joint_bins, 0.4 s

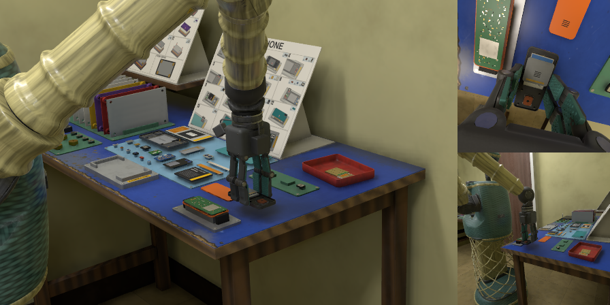R joints 133 22 42 120 118 50 -36, 612 -52 52, 0 0 -100, 96 27 0, 47. Torso joints 511. Base. Camera 60 -1441 645, 32 89 -32, 93 -36 -6

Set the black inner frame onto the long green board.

139 120 133 157 123 116 160 88 128 128 128 128
